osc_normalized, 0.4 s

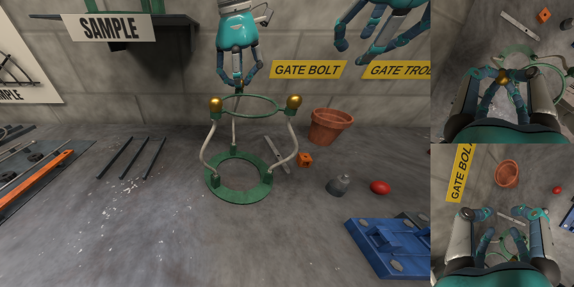R 475 -240 318, 55 -26 -79, -72 32 -61, 43, tips 0 -28 123, 28 0 123, 0 28 123, -28 0 123. L 531 -35 239, 12 -17 -98, -15 -98 15, 17, tips 0 16 120, 16 0 120, 0 -14 119, -14 0 119. Base. Head 3 37. Camera 160 5 330, 80 4 -60, 5 -100 0

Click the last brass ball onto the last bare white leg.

[-0.002, 0.000, 0.001, 0.000, 0.000, 0.000, 0.31, 0.000, 0.000, 0.000, 0.000, 0.000, 0.000, 0.000, 0.000, 0.000, 0.000, 0.000, 0.000, 0.013, -0.007, 0.098, -0.017, -0.025, 0.000, 0.97, 0.000, 0.000, 0.000, 0.000, 0.000, 0.000, 0.000, 0.000, 0.000, 0.000, 0.000, 0.000, 0.000, 0.000, 0.000, 0.000, 0.000]
